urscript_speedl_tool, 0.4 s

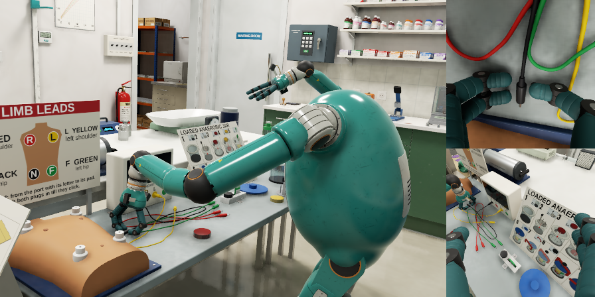R 137 140 1671, -85 50 -14, -16 0 99, 126, tips 0 -75 146, 12 74 147, -12 74 147. L -275 557 1211, -17 97 -16, 87 8 -48, 18, tips 0 18 129, 12 -17 130, -12 -17 130. Base. Camera 558, 1 21 98, 100 -6 0

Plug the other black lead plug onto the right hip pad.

speedl(in_tool([0.000, 0.000, 0.000, 0.00, 0.00, 0.00]), a=5) # right
rq_move(0) # right
set_thumb([0.000, 0.000, 0.000]) # right
set_index([0.000, 0.000, 0.000]) # right
set_middle([0.000, 0.000, 0.000]) # right
speedl(in_tool([0.000, 0.000, 0.000, 0.00, 0.00, 0.00]), a=5) # left
rq_move(234) # left
set_thumb([0.000, -0.010, 0.001]) # left
set_index([0.000, 0.010, 0.000]) # left
set_middle([0.000, 0.010, 0.001]) # left
set_base([0.000, 0.000, 0.000])
